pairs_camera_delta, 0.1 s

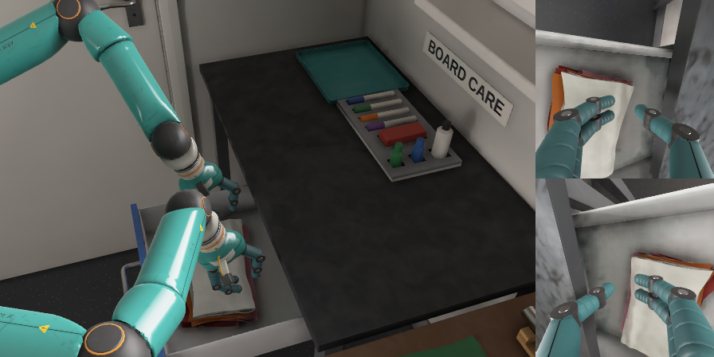R -45 192 1021, 36 59 72, -88 47 5, 26, tips 0 -22 145, 12 21 147, -12 21 147. L -98 70 1154, 36 60 71, 88 -47 -5, 27, tips 0 22 145, 12 -21 147, -12 -22 147. Base. Camera 1622, -1 -73 -68

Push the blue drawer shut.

R: position x=-10 y=-13 z=-18 rotation rx=-1.5 ry=-2.9 rz=+2.8 grip=+1 thumb thumb_x=+0 thumb_y=+0 thumb_z=+0 index index_x=+0 index_y=+0 index_z=+0 middle middle_x=+0 middle_y=+0 middle_z=+0 | L: position x=-11 y=-14 z=-18 rotation rx=-1.0 ry=-2.7 rz=+3.0 grip=-1 thumb thumb_x=+0 thumb_y=+0 thumb_z=+0 index index_x=+0 index_y=+0 index_z=+0 middle middle_x=+0 middle_y=+0 middle_z=-1 | base forward=+0 left=+0 turn_left=+0.0
